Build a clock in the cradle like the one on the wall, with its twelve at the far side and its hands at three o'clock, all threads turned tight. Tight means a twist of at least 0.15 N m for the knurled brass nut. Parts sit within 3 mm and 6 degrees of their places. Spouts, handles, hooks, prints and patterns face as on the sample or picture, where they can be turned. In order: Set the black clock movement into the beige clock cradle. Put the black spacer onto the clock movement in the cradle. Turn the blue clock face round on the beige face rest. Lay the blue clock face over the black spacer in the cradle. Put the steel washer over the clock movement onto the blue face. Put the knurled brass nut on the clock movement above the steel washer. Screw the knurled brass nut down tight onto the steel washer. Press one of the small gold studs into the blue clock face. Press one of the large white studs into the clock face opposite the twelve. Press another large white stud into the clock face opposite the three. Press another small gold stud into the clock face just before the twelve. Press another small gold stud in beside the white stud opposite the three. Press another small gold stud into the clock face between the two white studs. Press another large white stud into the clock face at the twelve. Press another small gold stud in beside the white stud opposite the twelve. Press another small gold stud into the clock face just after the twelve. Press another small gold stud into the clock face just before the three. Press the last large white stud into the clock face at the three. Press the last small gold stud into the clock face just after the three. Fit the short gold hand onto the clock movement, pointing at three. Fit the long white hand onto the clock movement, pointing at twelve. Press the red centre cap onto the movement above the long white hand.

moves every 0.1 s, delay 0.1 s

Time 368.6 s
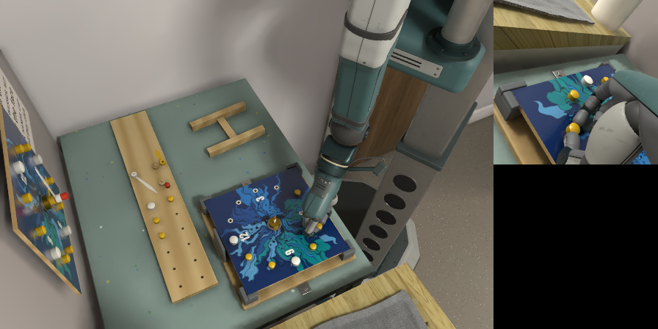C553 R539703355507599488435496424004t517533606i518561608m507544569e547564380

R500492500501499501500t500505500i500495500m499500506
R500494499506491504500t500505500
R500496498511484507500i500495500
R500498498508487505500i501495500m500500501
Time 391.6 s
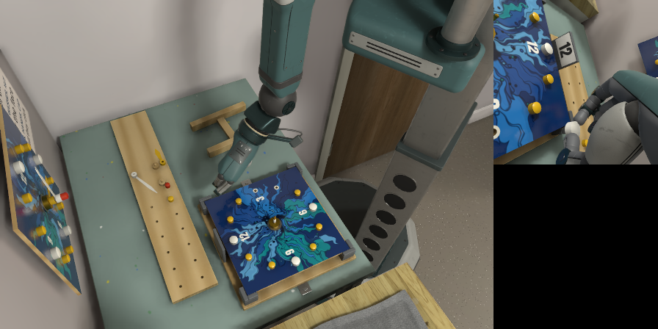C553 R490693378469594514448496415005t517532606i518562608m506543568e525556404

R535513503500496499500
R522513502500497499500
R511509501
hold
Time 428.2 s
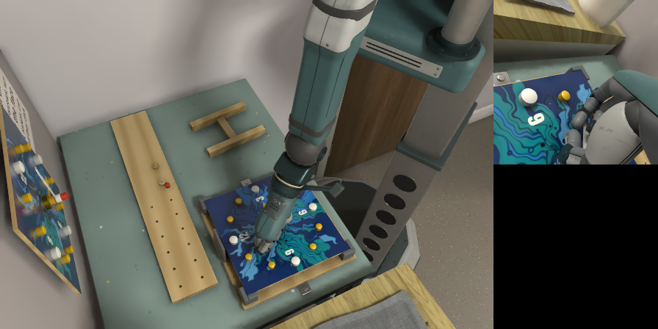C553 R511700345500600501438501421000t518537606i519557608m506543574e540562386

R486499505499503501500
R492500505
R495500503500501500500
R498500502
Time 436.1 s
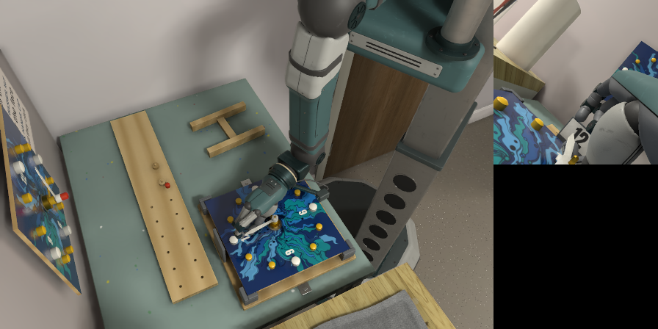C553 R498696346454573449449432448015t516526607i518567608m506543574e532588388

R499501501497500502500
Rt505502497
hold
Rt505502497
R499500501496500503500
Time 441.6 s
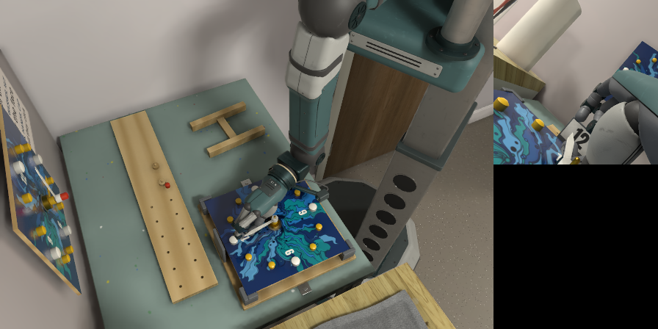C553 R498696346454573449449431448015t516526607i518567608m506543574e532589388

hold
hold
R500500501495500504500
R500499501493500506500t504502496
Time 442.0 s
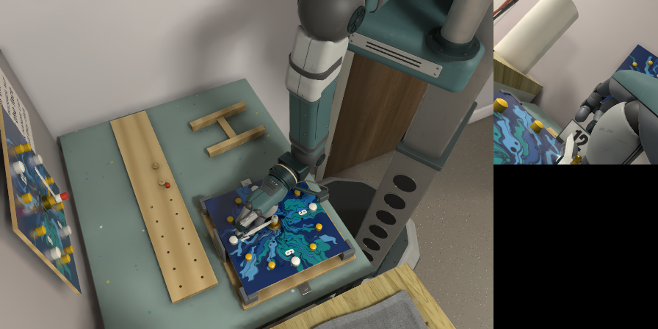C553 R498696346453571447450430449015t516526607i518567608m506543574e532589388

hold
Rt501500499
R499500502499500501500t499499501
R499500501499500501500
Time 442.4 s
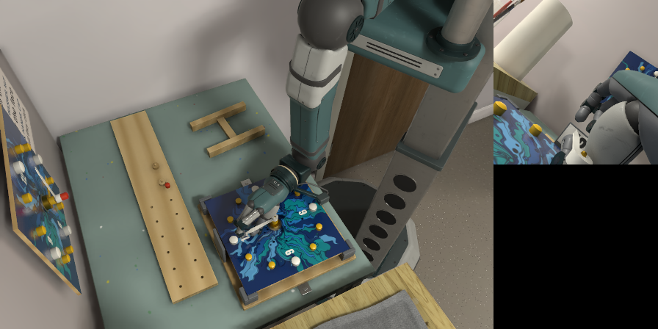C553 R498695346450566444453425453012t520528604i518567608m506543574e532593388

Rt498499502
R500501500500500500500t498498502
R499501499505500496500t497498502
R498502499510500492500
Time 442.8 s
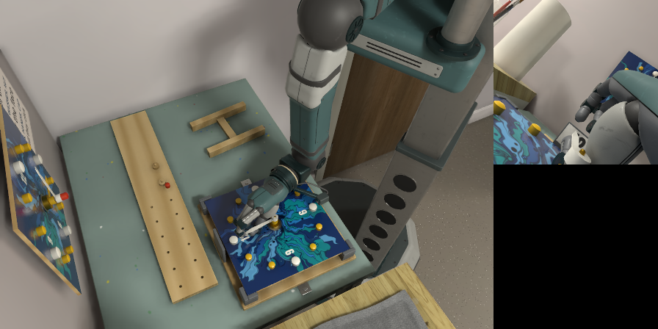C553 R498695346450567444453425453012t519528605i518567608m506543574e532594388

R499503499512500490500
R499504499513499490500
R499504499514499490500t500499500
R499504499514499491500t501500500
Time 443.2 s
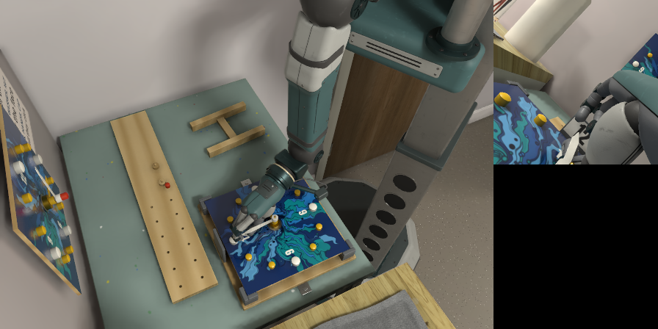C553 R497697346461582458444443440014t516526606i518567608m506543574e532583388

R499505499514498491500
R499505500513499491500
R499503502510499493500
R498501505507500495500
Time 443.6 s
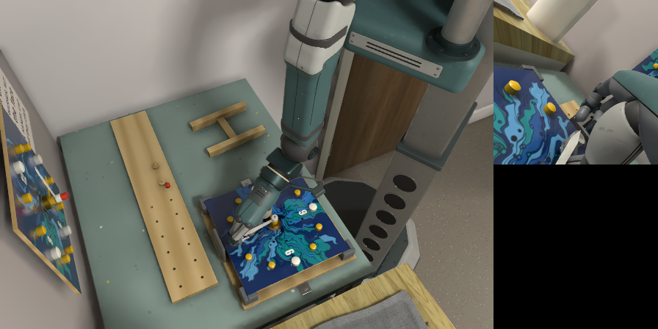C553 R497700346473593475439463430014t517527606i518567608m506543574e532574388

R498501507504501496500
R498501507502502497500
R498501508
R498500508501501500500
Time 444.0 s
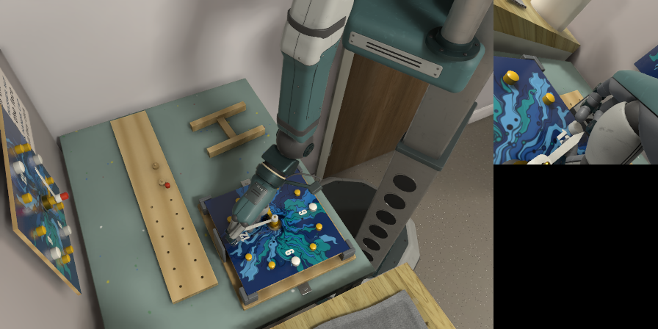C553 R497701349477595480436470429014t517526606i518567608m506543574e532571390

R498499508500501500500
R498499508500501500500
R499500505500501500500
hold
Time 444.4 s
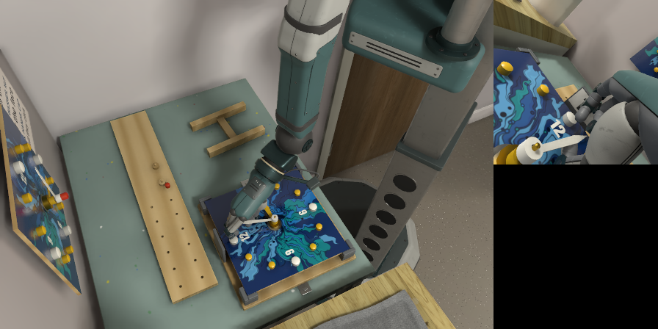C553 R496700352477595481435471430014t517526606i518567608m506543574e530571391

hold
hold
R501502502503500497500
R502503504505500495500
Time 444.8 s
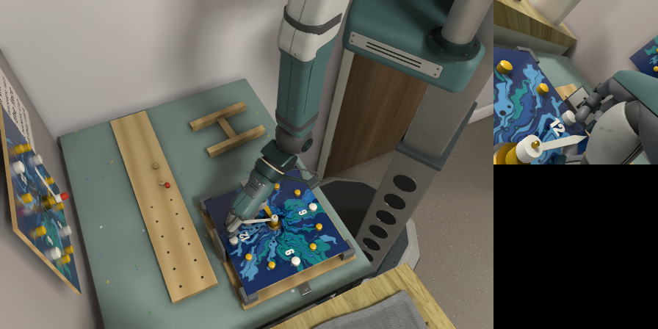C553 R496701353477596482435471430014t517526606i518567608m506543574e530571391

R503502505505500495500
R503501506504501495500
R502501507504501496500
R501501507504501496500
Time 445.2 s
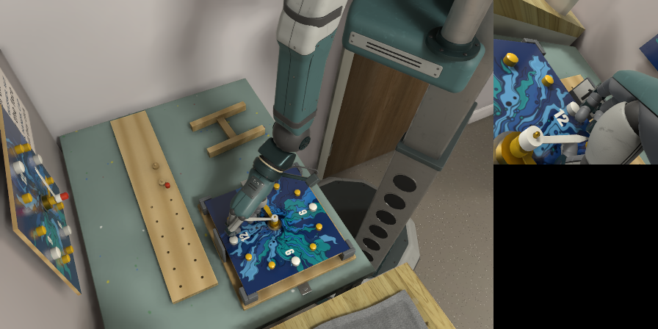C553 R497702355485598489432481429014t517526606i518567608m506543574e530568392

R500501507503501497500
R500500507502501498500
R500500505
hold
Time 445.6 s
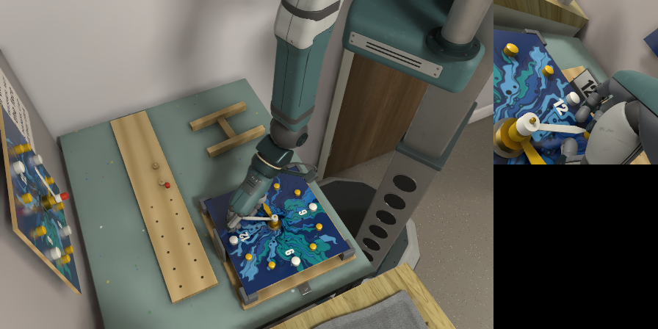C553 R497702358488599493431487429014t517526606i518567608m506543574e530567393

hold
hold
R501496499498500501500
R501493498497500503500
R501493497496499505500
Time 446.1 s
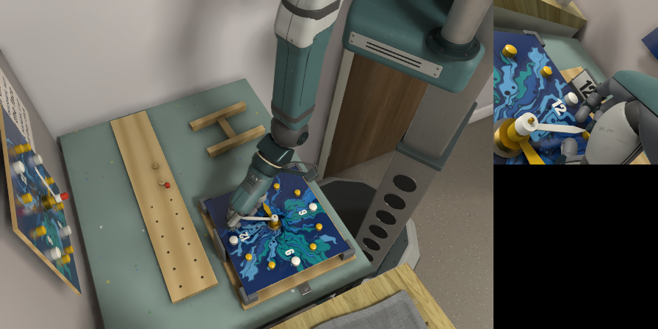C553 R498701358487599491431485429014t517526606i518567608m506543574e530566393

R500495496496499505500
R500497496496499505500
R500498495496499504500
R500499494496499504500
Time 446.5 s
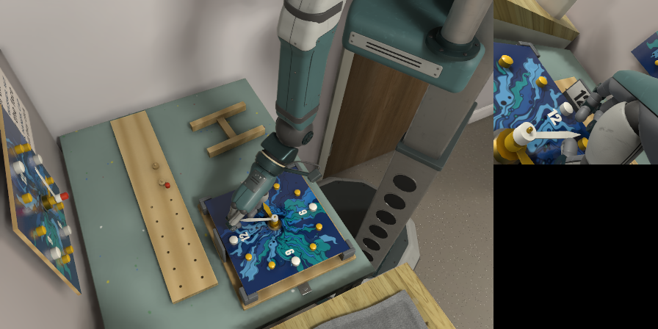C553 R497699356480597485433476430014t517526606i518567608m506543574e530567393

R499499494497499503500
R499500494
R500500494499499500500
R501500494
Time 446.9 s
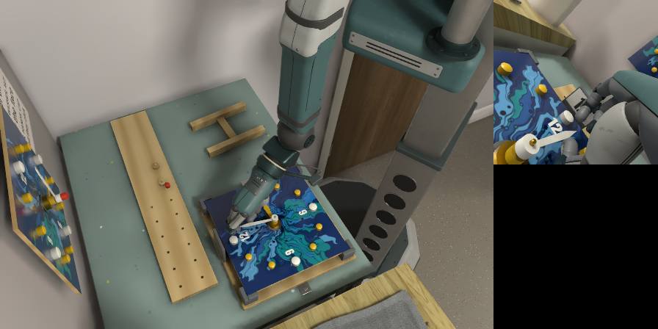C553 R497699353477596482435471430014t517526606i518567608m506543574e531569391

R501500495
R501500496500499500500
R501500497
R500500498
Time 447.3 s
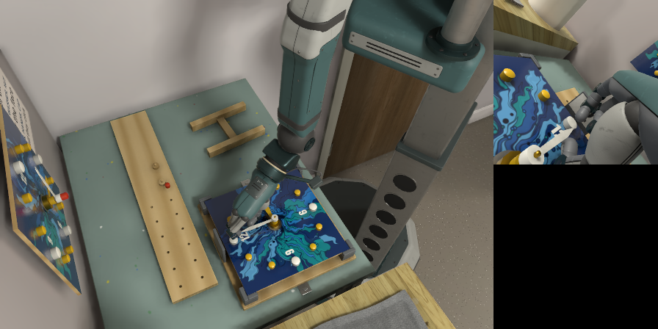C553 R497699351477596481436471429014t517526606i518567608m506543574e531569391

hold
hold
R500499500
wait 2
R500493502
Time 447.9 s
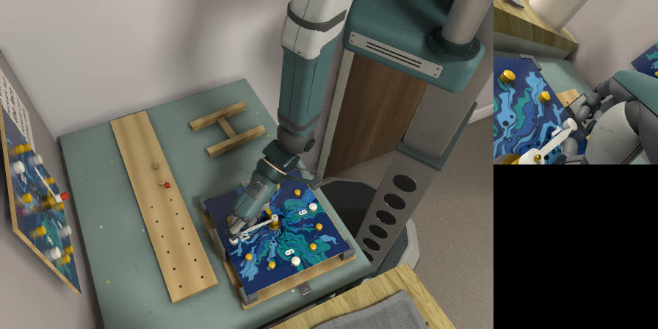C553 R497699351477596481436471429014t517526606i518567608m506543574e531569390

R501486503t500506500i500494500
R508484505502500497500t500504500i500499500
R517486506505499494500t500504499i500497499m500500499
R527490508508499490500t500502500i500495500m500500501
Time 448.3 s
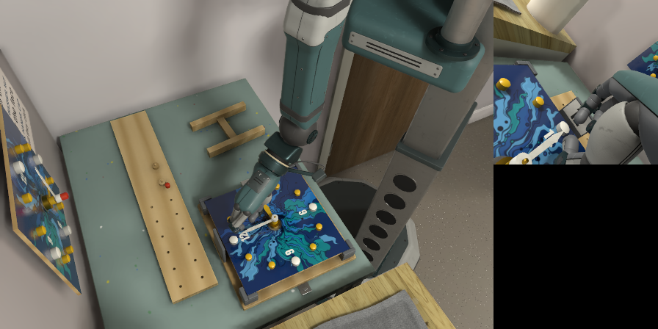C553 R499694352480597483435474428009t517530606i518565608m506543574e532564391

R532495510509499488500i500495500
R529502509508499490500t500502500i500496500
R521507506506499492500t500503500i500496500
R511506503504499495500
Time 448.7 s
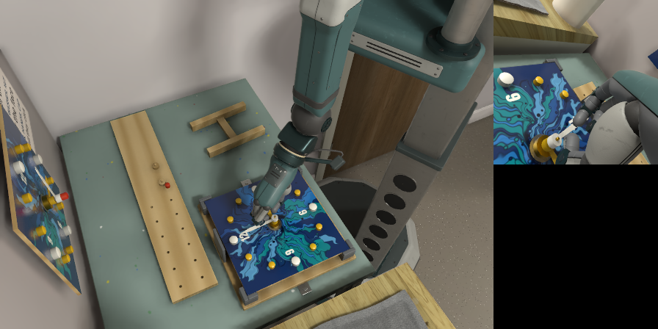C553 R512693357495600495434492425004t517533606i518560608m507543575e537555391

R504503500t500503500i500498500
Rt500499499
Rt501502498i501496498m500500498
Rt500499500i500499500m500501500
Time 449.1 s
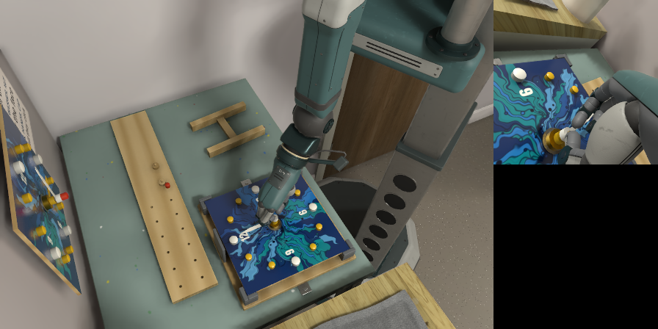C553 R514694357497600497434496425000t517535606i518557608m507543575e538555390

Rt501503499i501496498m500500498
Rt500499501i500502501m500500501
R500501500t500501501
R501502500
R501502501
R500502501
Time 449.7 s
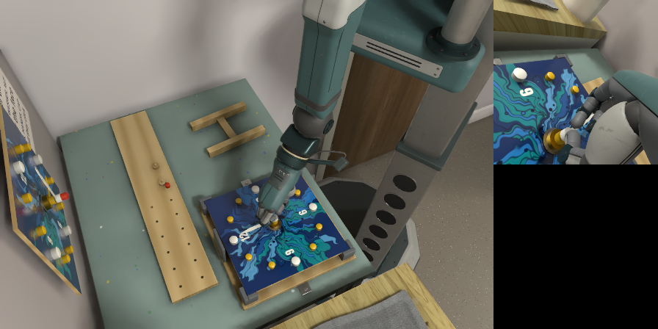C553 R514695357498600497434496425000t518536606i519557608m507543574e538556390

hold
R500501500
R500501500
R500501500
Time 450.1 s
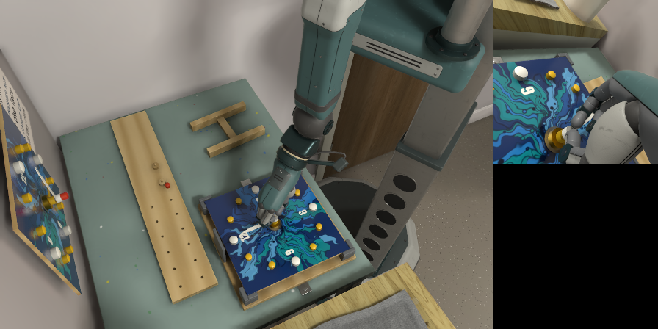C553 R514695358497600497434496425000t518536606i519557608m507543574e538556390

R500501500
R500501500
hold
hold
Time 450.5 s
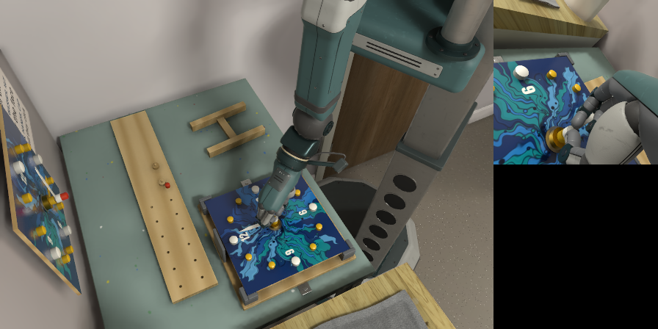C553 R514696357497600497434496425000t518537606i519557608m507543574e537557390

R500501500
R500502500500499501500
hold
hold
R500503501i499500500
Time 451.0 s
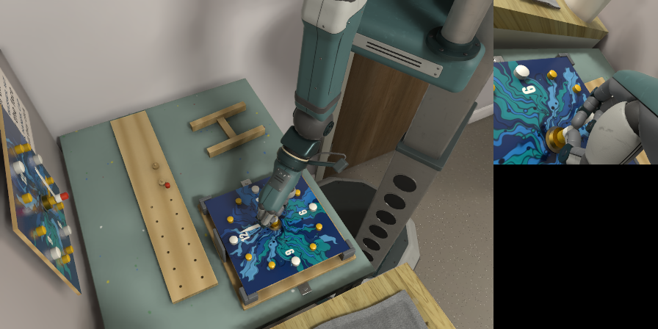C553 R514696357497600497435495424000t518537606i519557608m507543574e537557390

hold
Rt500500501i499500501
R500503500
Rt500503499i500497499m500500498
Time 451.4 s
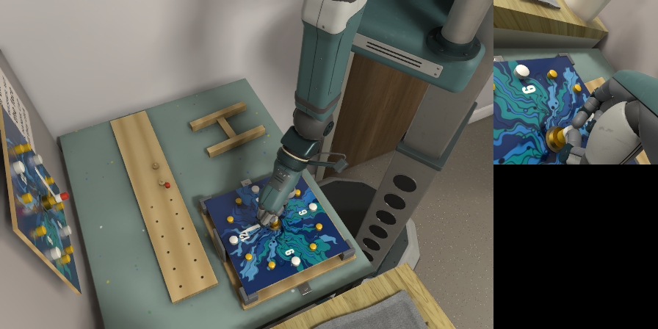C553 R514696357496600497435495424000t518537606i519557607m507543574e537557390

Rt501506497i501494497m500500497
Rm500500497
R500503501t500501500i500499500m500500497
Rm500500497
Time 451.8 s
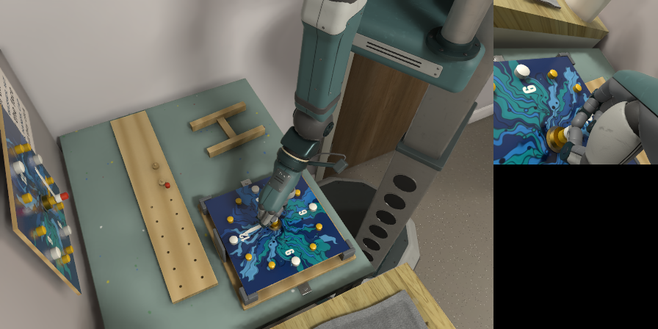C553 R514696357496600497435495424000t518539604i519554606m507543571e537557390

R500504500m500500497
Rt500500501i500500501m500500497
Rt500499501i500501501
hold
Rt500498502i499502502m500500501
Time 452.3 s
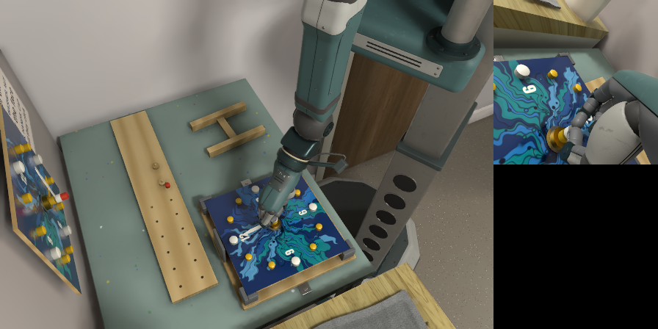C553 R514696357496600497435495424000t518539604i519554606m507543567e537557390

R500504501m500500503
R500505501
hold
hold
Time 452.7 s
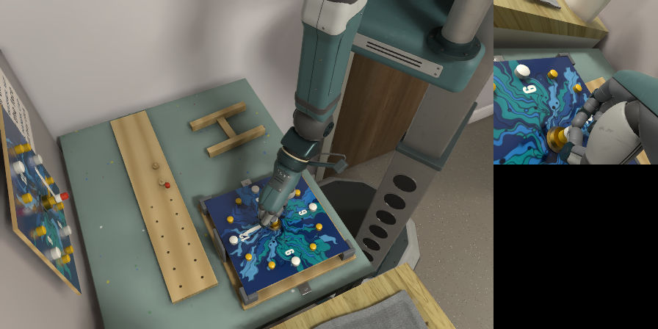C553 R514696357496600497435495424000t518539604i519554606m507543570e537558390

R500506501
R500507501
R500507501501500499500
Rt500499501i499501501
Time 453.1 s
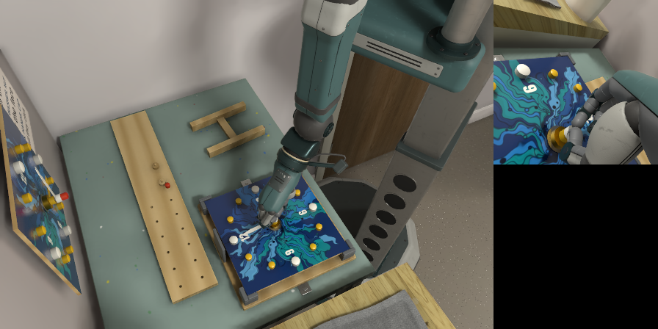C553 R514697357496600497435495424000t518539604i519554606m507543570e537558389

Rt500500501i500500501m500500499
Rt500501501i500499501m500501498
R500505501m500500498
R500500501t500499501i499501501m499500500
R500494501500501499500t500495502i499506502m499500502
